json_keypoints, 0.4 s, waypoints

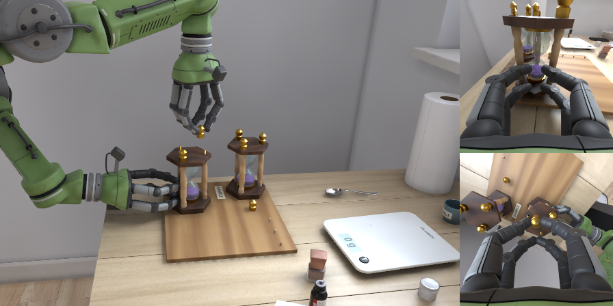R 489 87 202, 0 0 -100, -88 -48 0, 11, tips 18 -14 146, 18 13 146, -18 5 146, -18 -6 145. L 437 85 49, 98 11 -17, 11 -99 1, 13, tips 18 15 146, 18 -15 146, -18 -15 147, -18 15 147. Base. Camera 414 -733 506, 16 90 -41, 99 -16 4
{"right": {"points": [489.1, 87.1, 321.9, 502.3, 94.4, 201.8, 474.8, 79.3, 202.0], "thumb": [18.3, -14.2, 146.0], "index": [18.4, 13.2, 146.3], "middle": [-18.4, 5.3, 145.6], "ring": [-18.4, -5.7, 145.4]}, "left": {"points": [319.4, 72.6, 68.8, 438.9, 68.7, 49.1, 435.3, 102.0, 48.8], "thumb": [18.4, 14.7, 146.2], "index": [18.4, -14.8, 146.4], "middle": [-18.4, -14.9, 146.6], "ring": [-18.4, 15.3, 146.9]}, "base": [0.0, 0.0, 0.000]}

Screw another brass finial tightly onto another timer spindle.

{"right": {"points": [494.2, 99.4, 297.5, 498.8, 107.6, 177.4, 488.2, 90.7, 177.5], "thumb": [18.3, -4.1, 141.8], "index": [18.4, -2.8, 139.3], "middle": [-18.4, -8.0, 139.2], "ring": [-18.4, 8.2, 138.5]}, "left": {"points": [318.0, 74.6, 62.0, 437.0, 71.7, 39.5, 433.0, 105.4, 39.3], "index": [18.4, -15.4, 147.1], "middle": [-18.4, -17.3, 147.5], "ring": [-18.4, 16.7, 146.8]}, "base": [0.0, -1.0, 0.000]}
